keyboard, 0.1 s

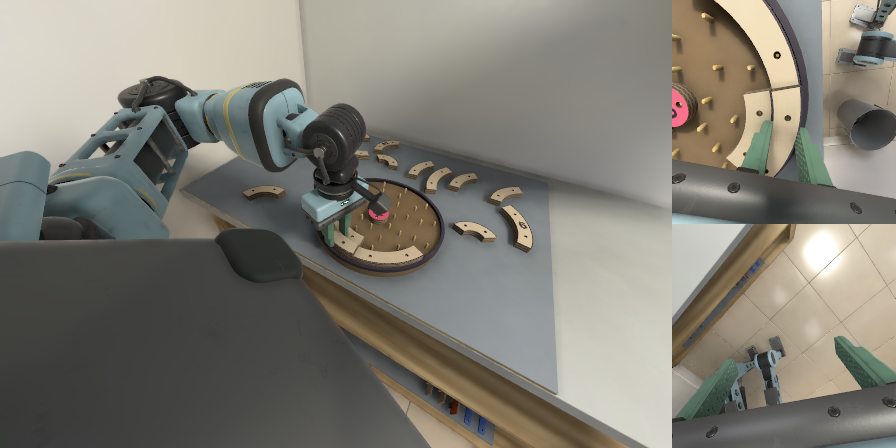R 376 226 -202, 0 100 0, 47 0 -88, 110. L 2 351 297, 2 100 0, -78 2 -63, 27. Base. Head 52 47. Camera 407, 0 73 68, 100 0 0

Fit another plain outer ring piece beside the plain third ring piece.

L> r2 x1
